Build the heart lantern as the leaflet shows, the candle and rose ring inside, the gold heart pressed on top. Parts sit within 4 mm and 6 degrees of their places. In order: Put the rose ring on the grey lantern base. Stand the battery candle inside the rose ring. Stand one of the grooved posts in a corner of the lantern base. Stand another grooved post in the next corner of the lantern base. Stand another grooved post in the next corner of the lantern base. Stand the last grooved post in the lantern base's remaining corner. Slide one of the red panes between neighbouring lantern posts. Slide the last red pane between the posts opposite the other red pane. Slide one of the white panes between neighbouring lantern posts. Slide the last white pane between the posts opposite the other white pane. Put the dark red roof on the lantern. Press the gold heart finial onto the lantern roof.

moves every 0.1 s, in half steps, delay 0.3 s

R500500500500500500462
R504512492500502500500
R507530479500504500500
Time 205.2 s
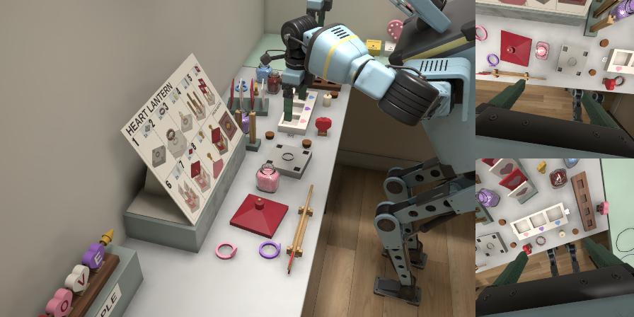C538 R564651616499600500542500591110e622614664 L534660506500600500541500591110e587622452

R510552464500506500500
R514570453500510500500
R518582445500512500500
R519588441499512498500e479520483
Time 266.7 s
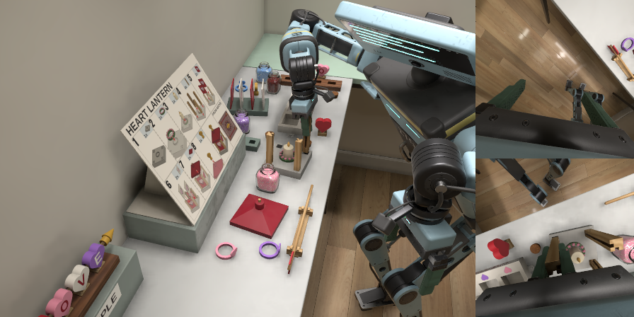C538 R549698532513599494459500409018e551643611 L570660372500600500477500597110e645621362

R500508500
R500508500
R500504500500498500500
hold
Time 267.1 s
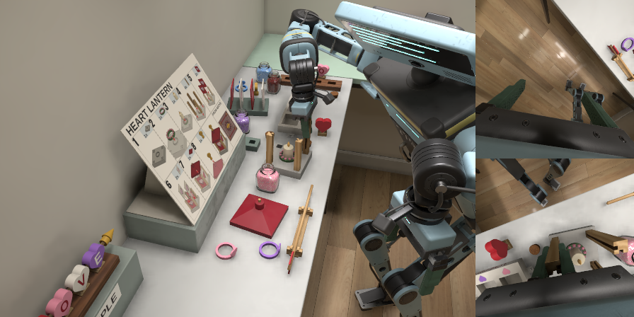C538 R549700531513599494459500409018e551643611 L570660372500600500477500597110e645621362

hold
R500504500
R500508500
R500512500
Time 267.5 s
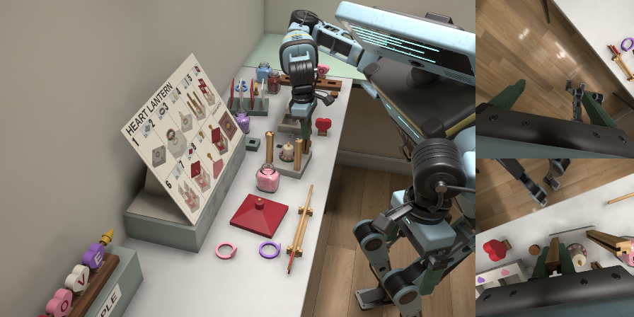C538 R549701532513599494459500409018e551643611 L570660372500600500477500597110e645621362

R500514500
R500514500
R500510500
hold
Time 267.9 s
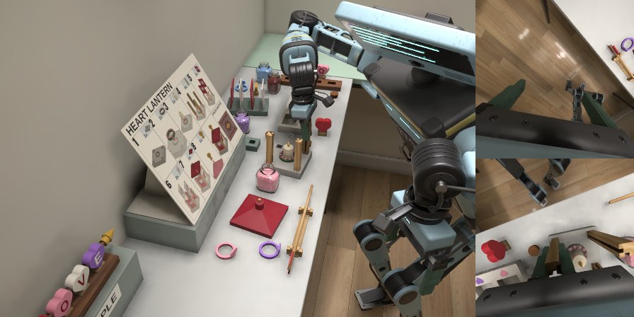C538 R549703531513599494459500409018e551644611 L570660372500600500477500597110e645621362

R500504500
hold
hold
R500504500500500500512
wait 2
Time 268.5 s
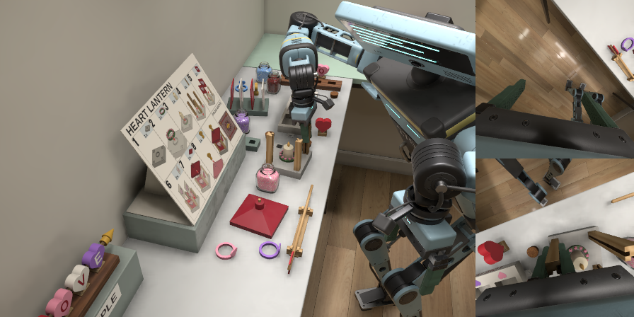C538 R549704531513599494459500409018e550645611 L570660372500600500477500597110e645621362

hold
hold
hold
hold
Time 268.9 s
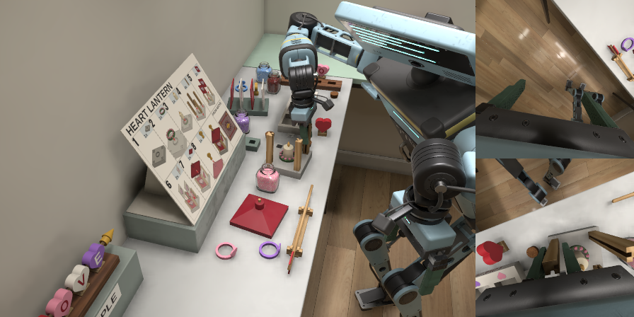C538 R549705531513599494459500409030e550645611 L570660372500600500477500597110e645621362

hold
hold
hold
hold
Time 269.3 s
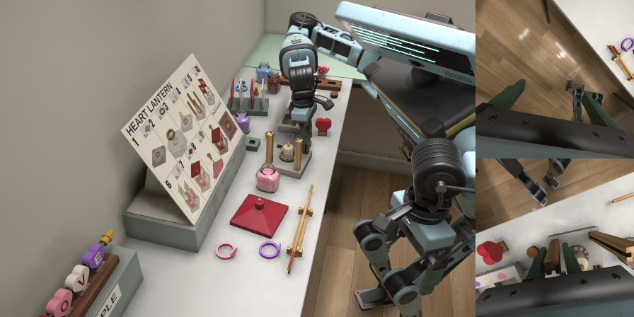C538 R549705531513599494459500409030e550645611 L570660372500600500477500597110e645621362

R500478500500500500503
R500452500
R497430500500502500500
R492418503500504500500e511464501
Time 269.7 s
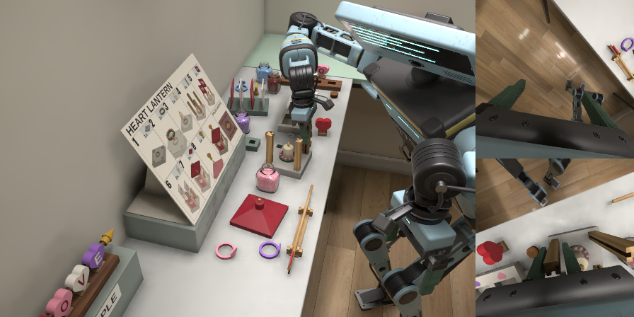C538 R550704531513599494459500409031e550645611 L570660372500600500477500597110e645621362

R482422507500510500500e514464504
R470436511499518498500
R451452519498532497500
R430464528499544496500
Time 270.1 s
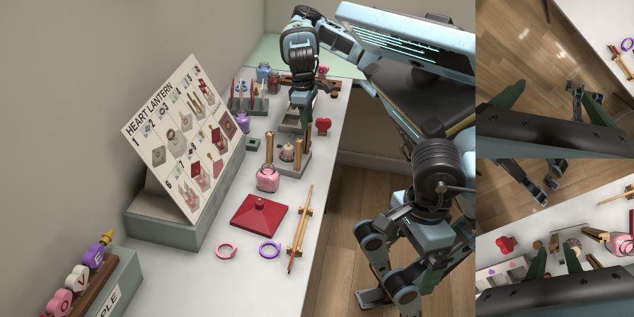C538 R548687532513599494456500410033e553638612 L570660372500600500477500597110e645621362

R417472530499552496500
R412476531498554497500
R411476533496554498500
R411476533496556498500e503494500
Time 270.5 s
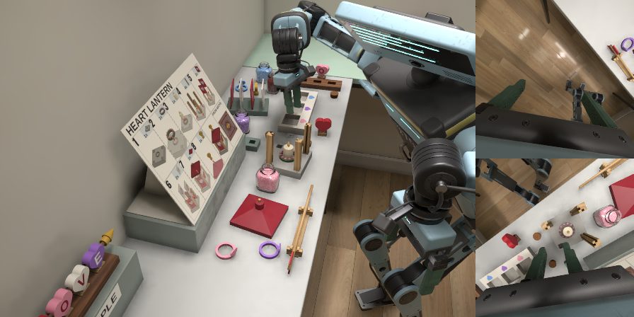C538 R536678537513599489434500425033e555637614 L570660372500600500477500597110e645621362

R411476533497556500500e498490494
R411476533497556500500e495490491
R411478533496554501500e494490489
R411478533496554501500
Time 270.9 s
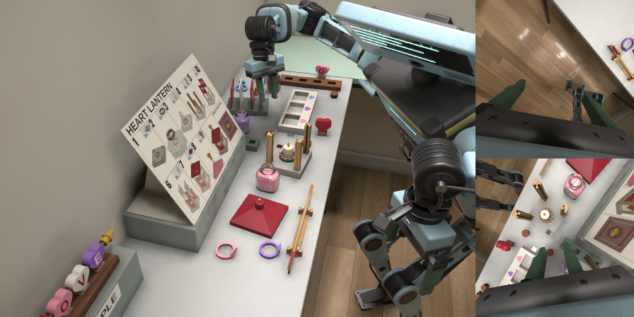C538 R514672545508598480407500463033e556636614 L570660372500600500477500597110e645621362

R412480531496554501500
R417488530496550501500
R435504524498540501500
R454522516498528501500
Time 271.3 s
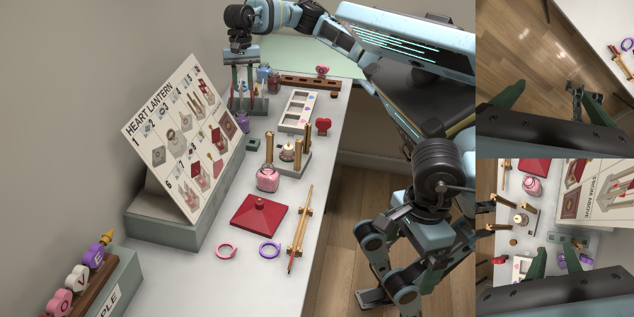C538 R497667551501597475400500499033e554635612 L570660372500600500477500597110e645621362

R471540508498516501500
R485554504500508503500
R494554502
R499548498500500500500
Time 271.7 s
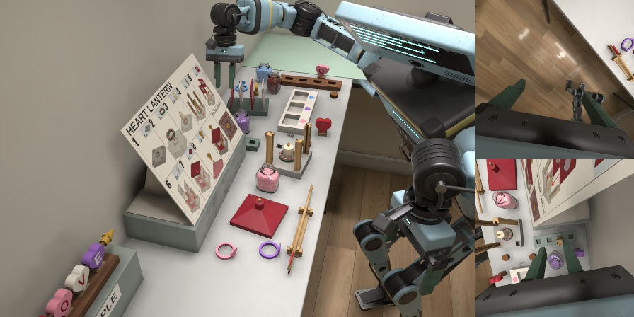C538 R484669555494596474403501526033e551635609 L570660372500600500477500597110e645621362

R499536498
R500526500
R500514500
R500508500
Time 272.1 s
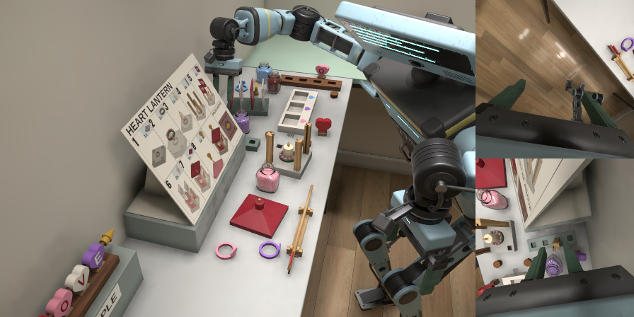C538 R482681556493596474404500528033e551639610 L570660372500600500477500597110e645621362

hold
hold
hold
hold
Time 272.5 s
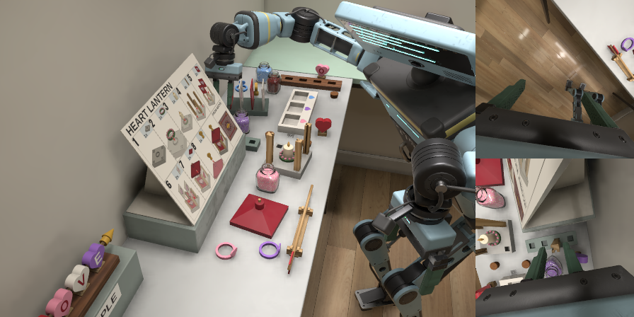C538 R482683556493596474404500528033e551641611 L570660372500600500477500597110e645621362

hold
R500510500500502500500
R500520500
R500530500500504500500
R500534500e505506506
R501538502
R500536500500500503500
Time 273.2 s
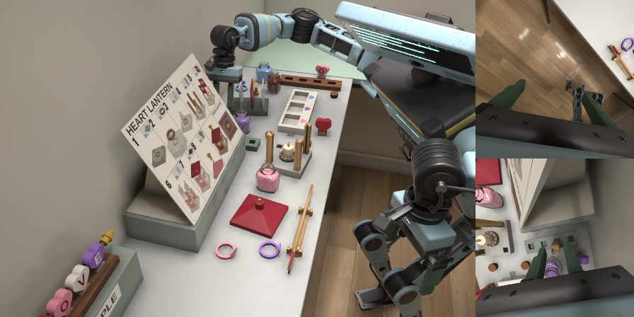C538 R482686556492596474404500529033e551642611 L570660372500600500477500597110e645621362

R500538500
R500536500
R500532500
R500528500
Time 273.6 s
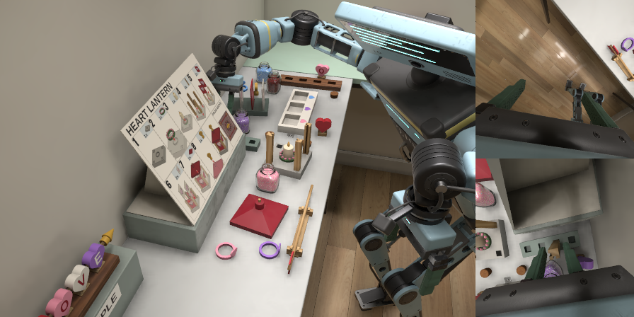C538 R482694555491596474405499530033e551644612 L570660372500600500477500597110e645621362

R500522500
R500516500
R500510500
R500506500
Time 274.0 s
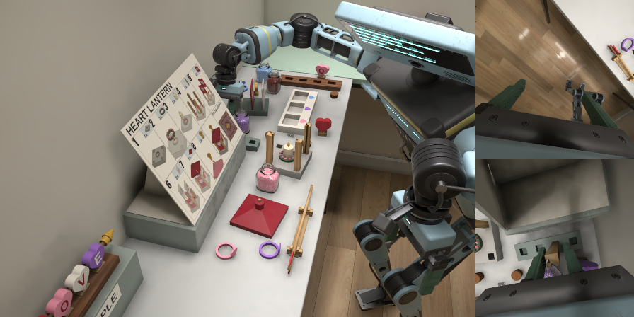C538 R482702556491596474405499530033e551647613 L570660372500600500477500597110e645621362

hold
R500502500
hold
hold
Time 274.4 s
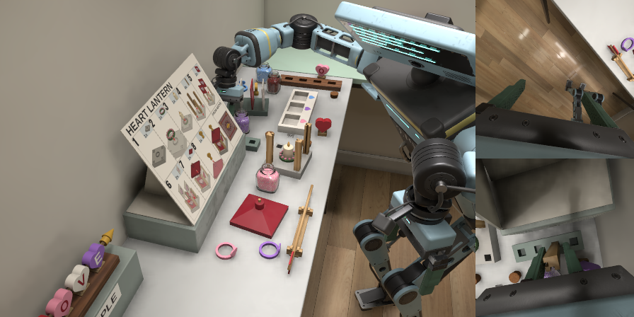C538 R482703556491596474405499530033e551648613 L570660372500600500477500597110e645621362

R500500500500500500467
hold
hold
hold
hold
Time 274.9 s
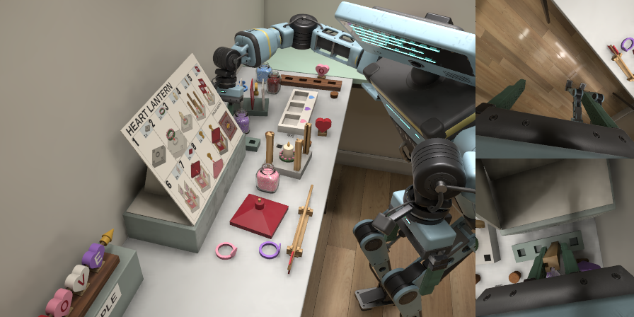C538 R482703556491596474405499530019e551648613 L570660372500600500477500597110e645621362

hold
R500490500
R500478500
R500468500
R500462500
R500458500
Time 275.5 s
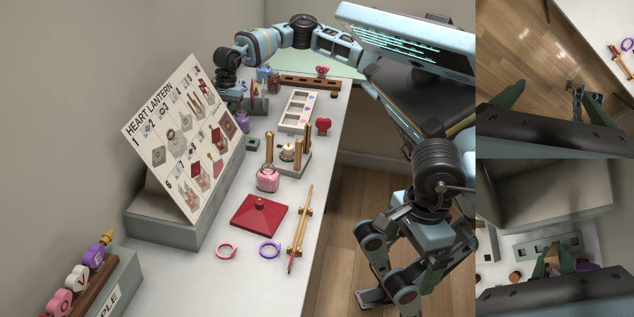C538 R482703556491596474405499530018e551648613 L570660372500600500477500597110e645621362

R500456500
R500456500500500497500
R500456500e499480493
R499456498e503476495
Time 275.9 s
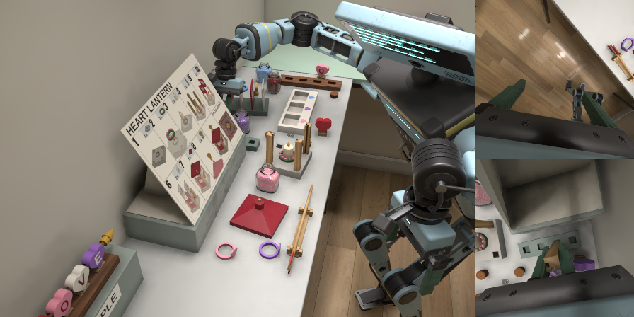C538 R482695556491596474405499530018e552645613 L570660372500600500477500597110e645621362

R502456499
R503454500
R501450502
R501448502500498500500
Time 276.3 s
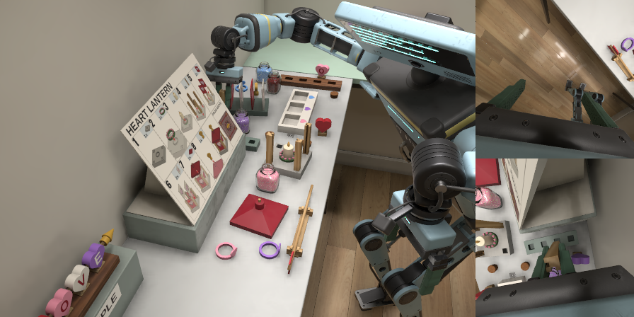C538 R482685556492596474405500530018e551641611 L570660372500600500477500597110e645621362

R503446500500496500500
R504456502500492500500
R504470502500490500500
R503486500
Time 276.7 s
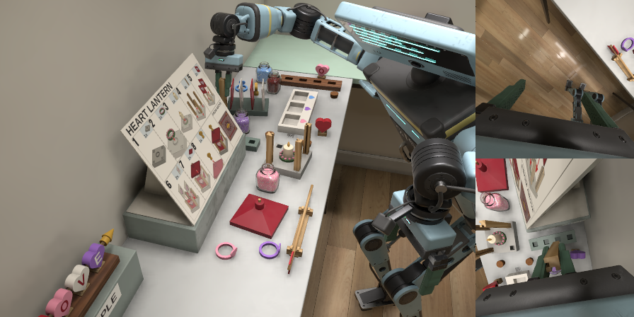C538 R483673556492596474404500529018e551636609 L570660372500600500477500597110e645621362

hold
hold
hold
R507492502500488500500
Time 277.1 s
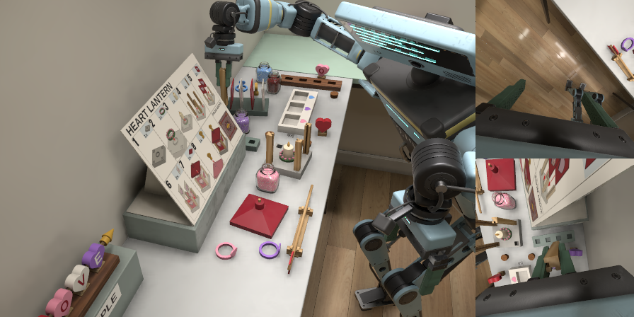C538 R483667556493596473403500524018e551635609 L570660372500600500477500597110e645621362

R512486503500476500500
R519486505499464498500
R525492506499454498500
R528498506500446500500
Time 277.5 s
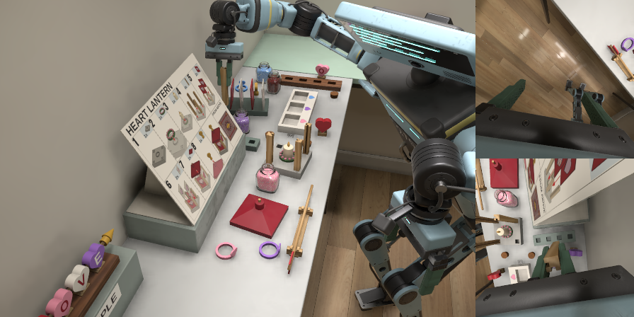C538 R484666556495596473402500518018e551635609 L570660372500600500477500597110e645621362

R528502506500444500500
R527504504499444498500e499502498
R527504504499442498500e502498499
R528504503500442500500
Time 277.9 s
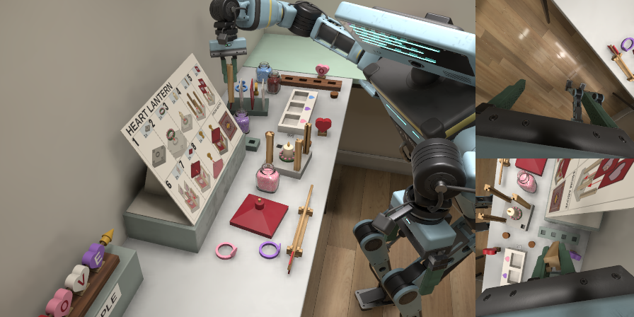C538 R490665558505596473402500482018e551635609 L570660372500600500477500597110e645621362

R528506503500444500500
R527506504500444500500
R527506504499442498500
R525506503499442498500
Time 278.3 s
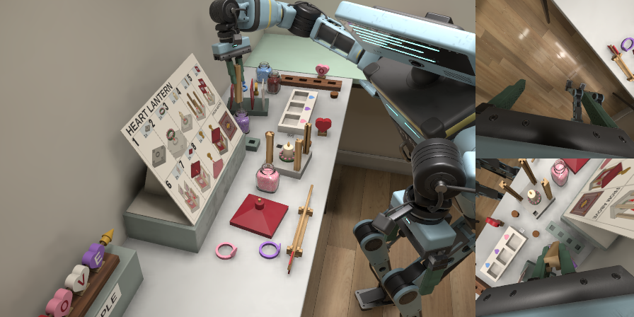C538 R496666558516596478419500442018e551635608 L570660372500600500477500597110e645621362

R524504501498444501500
R524504501498444501500
R522506503500444500500e500494497
R521506501500444500500e502484496
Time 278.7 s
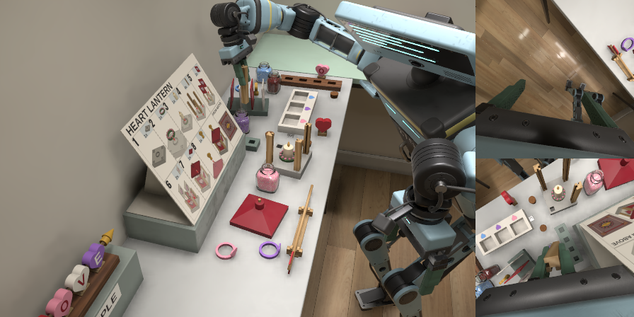C538 R502667559524596486451500413018e550637608 L570660372500600500477500597110e645621362

R523504500499442498500e503486498
R522504498499442498500
R520506499500444500500
R519506498500444500500e503496500
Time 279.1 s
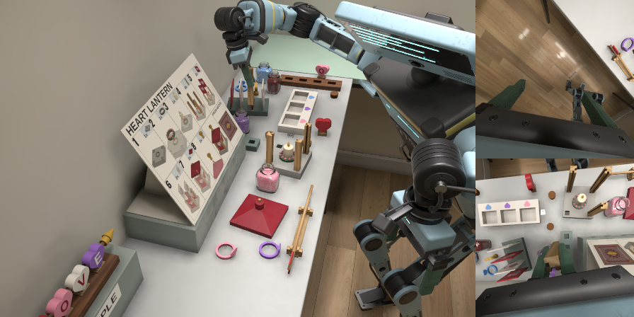C538 R507669560527596498492500400018e550636607 L570660372500600500477500597110e645621362

R519504498499444498500e502494499
R519504495499442498500e503494500
R518506493498442501500e503492500
R515506493498444501500e504494502
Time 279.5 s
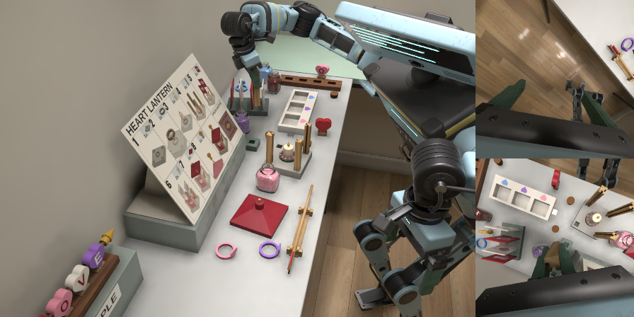C538 R511670559526596510535500406018e550635607 L570660372500600500477500597110e645621362

R515504493499444498500
R515504493499444498500
R515506490500444500500
R515506490500444500500
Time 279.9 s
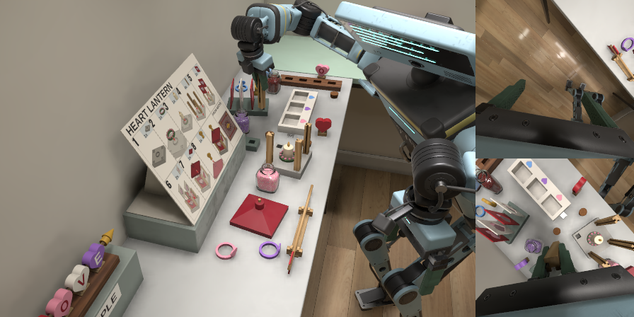C538 R515671558519596519571500430018e551633607 L570660372500600500477500597110e645621362

R514506489500442500500
R513506487499444498500e502498503
R513506484499444498500e502498503
R513504484497444500500e504500505
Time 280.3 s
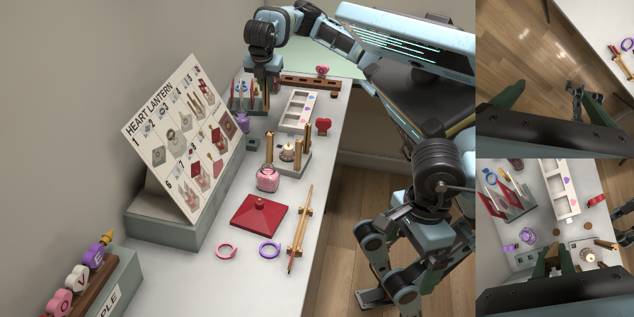C538 R518672556509596526594500467018e551634607 L570660372500600500477500597110e645621362

R513506484498444501500e504502505
R512504483500444500500e501500502
R512506483499442498500
R512506480499442498500
